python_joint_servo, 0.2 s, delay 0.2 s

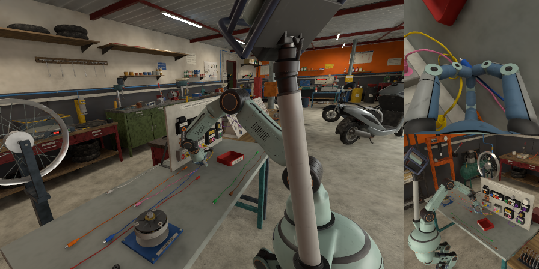R joints -4 30 93 -49 54 -62, 537 -115 833, 10 -59 -80, -11 79 -60, 1, tips 0 -7 130, 9 3 133, -9 3 133. Torso joints 142. Base. Camera -164 689 1333, 63 -72 -28, -76 -65 -5
arm.servo_j([-0.065, 0.517, 1.616, -0.855, 0.942, -1.078])
arm.gripper.move(0.001)
arm.move_thumb(0.000, -0.007, 0.130)
arm.move_index(0.009, 0.003, 0.133)
arm.move_middle(-0.009, 0.003, 0.133)
torso.move(0.142)
base.move(0.000, 0.000, 0.000)

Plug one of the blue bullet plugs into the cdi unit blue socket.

arm.servo_j([-0.066, 0.511, 1.613, -0.850, 0.949, -1.085])
arm.gripper.move(0.000)
arm.move_thumb(0.000, -0.002, 0.127)
arm.move_index(-0.003, -0.002, 0.124)
arm.move_middle(0.003, -0.002, 0.124)
